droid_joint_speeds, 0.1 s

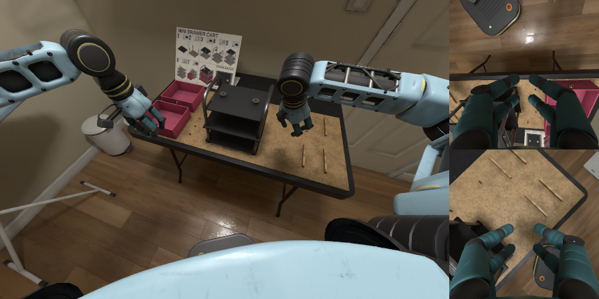R joints 102 63 -98 120 76 -105 -141, 436 -318 207, 11 -41 -91, -97 -26 0, 30, tips 18 -23 131, 19 23 131, -19 23 131, -19 -23 131. L joints 111 44 -102 101 109 -82 -71, 478 139 241, 3 -16 -99, 58 81 -11, 13, tips 19 14 131, 19 -14 131, -19 -15 131, -19 14 130. Torso joints 634. Base. Camera 125 -14 584, 56 -11 -82, -19 -98 0

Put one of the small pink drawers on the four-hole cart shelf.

[0.00, 0.00, 0.00, 0.00, 0.00, 0.00, 0.00, 0.73, 0.000, 0.000, 0.000, 0.000, 0.000, 0.000, 0.000, 0.000, 0.000, 0.000, 0.000, 0.000, -0.15, 0.01, -0.05, -0.21, -0.11, 0.21, 0.45, 0.87, 0.000, 0.000, 0.000, 0.000, 0.000, 0.000, 0.000, 0.000, 0.000, 0.000, 0.000, 0.000, 0.000, 0.000, 0.000, 0.00]
